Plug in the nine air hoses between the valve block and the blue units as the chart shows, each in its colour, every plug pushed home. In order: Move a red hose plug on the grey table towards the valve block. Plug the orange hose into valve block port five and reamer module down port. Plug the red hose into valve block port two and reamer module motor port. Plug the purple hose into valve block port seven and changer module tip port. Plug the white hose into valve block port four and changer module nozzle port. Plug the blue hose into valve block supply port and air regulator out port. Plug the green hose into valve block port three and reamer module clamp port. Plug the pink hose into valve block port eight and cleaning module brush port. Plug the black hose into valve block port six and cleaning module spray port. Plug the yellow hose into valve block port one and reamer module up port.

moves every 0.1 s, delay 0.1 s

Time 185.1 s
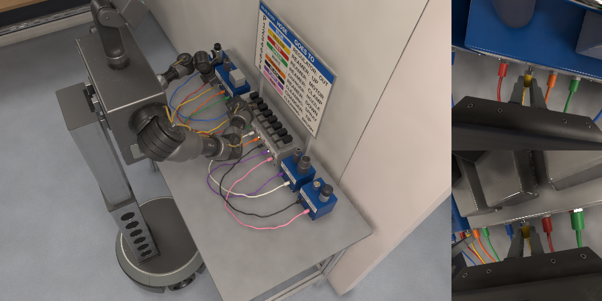C554 R512844554505588548541542419013e499775458 L485844604529595515547500412014e410795551

R509500504 L509499503
R510500504 L510499503
R511500505 L511499504
R513500506 L513499505501501498500
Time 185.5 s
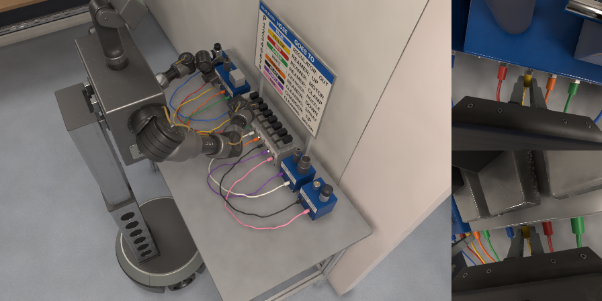C554 R512844555504588547542542419013e499773459 L486844604528595515547500412014e411795552

R513500506 L513499505
R513500506 L513499505
R514500507 L514499505
hold
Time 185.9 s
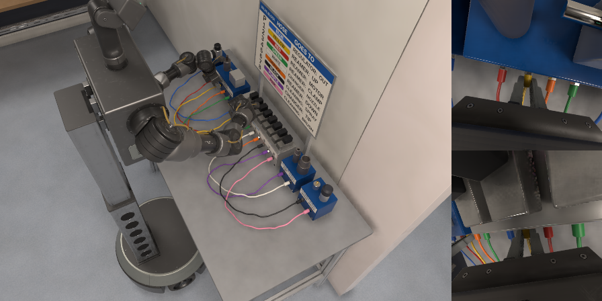C554 R513844555503588547542542419013e499772461 L487844605528595515546501411014e412794554

hold
R508500504 L509499503
R503500501 L504499500
R500500499 L500499498
